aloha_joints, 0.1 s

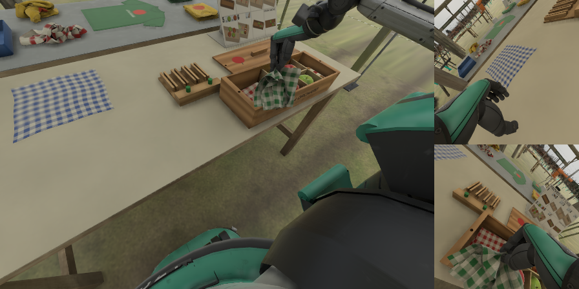R joints 92 101 -78 111 87 -61 10, 445 -472 173, -4 -1 -100, 100 1 -4, 0, tips 13 36 125, 21 49 125, 3 49 125, -12 47 122, -27 48 109. L joints 73 76 -63 110 76 -59 16, 527 304 129, -1 0 -100, -95 31 1, 56, tips 15 -11 125, 21 -83 126, 4 -82 126, -12 -83 122, -28 -85 109. Torso joints 234. Base. Head -31 49. Camera 123 -41 454, 46 -34 -82, -52 -85 7
[1.267, 1.333, -1.100, 1.916, 1.329, -1.026, 0.281, 0.58, 0.015, -0.011, 0.125, 0.021, -0.083, 0.126, 0.004, -0.082, 0.126, -0.012, -0.083, 0.122, -0.028, -0.085, 0.109, 1.602, 1.764, -1.362, 1.931, 1.515, -1.070, 0.180, 0.00, 0.013, 0.036, 0.125, 0.021, 0.049, 0.125, 0.003, 0.049, 0.125, -0.012, 0.047, 0.122, -0.027, 0.048, 0.109, 0.234, 0.000, 0.000, 0.000, -0.549, 0.849]

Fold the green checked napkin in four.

[1.266, 1.332, -1.101, 1.914, 1.328, -1.025, 0.281, 0.59, 0.015, -0.012, 0.125, 0.021, -0.082, 0.126, 0.004, -0.082, 0.126, -0.013, -0.084, 0.122, -0.027, -0.085, 0.109, 1.642, 1.795, -1.334, 1.950, 1.572, -1.091, 0.125, 0.00, 0.017, 0.058, 0.117, 0.020, 0.040, 0.121, 0.005, 0.045, 0.123, -0.012, 0.047, 0.122, -0.027, 0.048, 0.109, 0.235, 0.000, 0.000, 0.000, -0.549, 0.849]
